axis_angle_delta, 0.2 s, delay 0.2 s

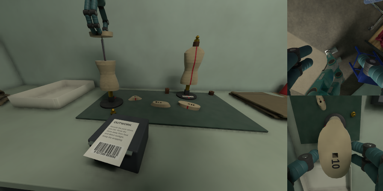R 582 -322 1133, 0 0 -100, -53 85 0, 48, tips 0 -33 145, 12 32 147, -12 32 147. L 245 500 1061, -1 0 -100, 91 -42 -1, 73, tips 0 46 145, 12 -44 147, -12 -44 147. Base. Head -52 24. Camera 165 -72 1053, 57 -72 -40, -78 -62 0

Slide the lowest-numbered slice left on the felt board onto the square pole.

right position: 0.0 0.0 -1.0; gripper: 3.3; thumb: 0.0 1.6 -0.4; index: 0.0 -1.3 -0.3; middle: 0.0 -1.3 -0.3
left position: 0.0 0.0 0.0; rotation: -0.56 0.01 -0.83 0.1; gripper: 7.3; thumb: 0.0 0.0 0.0; index: 0.0 0.0 0.0; middle: 0.0 0.0 0.0
